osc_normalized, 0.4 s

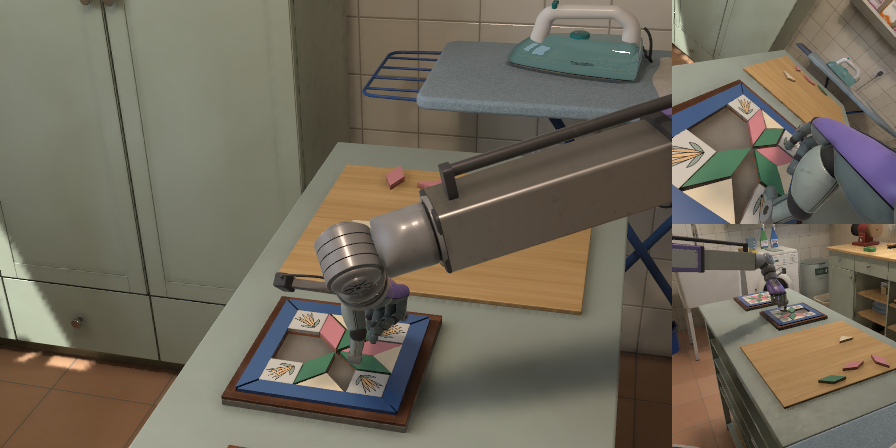R 685 271 50, 0 -1 -100, 12 -99 1, 40, tips 18 13 114, 17 87 117, 5 49 106, -8 31 78, -18 32 70. Base. Camera 285 1260 814, 35 -80 -48, -92 -38 -4

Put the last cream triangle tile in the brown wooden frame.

[0.000, 0.000, 0.000, 0.000, 0.000, 0.000, -1.00, -0.008, -0.072, 0.016, 0.022, 0.035, 0.000, 0.012, 0.189, 0.027, 0.000, 0.000, 0.000, 0.000, 0.000, 0.000, 0.000, 0.000, 0.000]
